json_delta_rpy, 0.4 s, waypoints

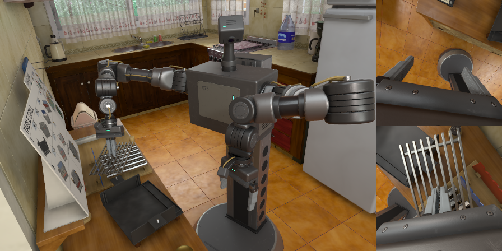R 495 -315 174, 26 23 -94, 66 -75 1, 5. L 422 279 205, 5 -4 -100, -23 -97 3, 110. Base. Camera 966 628 785, -64 -62 -45, -67 74 -8

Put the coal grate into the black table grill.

{"right": {"position": {"x": 6.1, "y": 19.1, "z": 4.1}, "rotation": {"roll": 0.0, "pitch": 0.3, "yaw": 3.5}, "grip": 0.00}, "left": {"position": {"x": -0.6, "y": 0.1, "z": 0.0}}, "base": {"forward": -0.1, "left": 0.0, "turn_left": 0.0}}
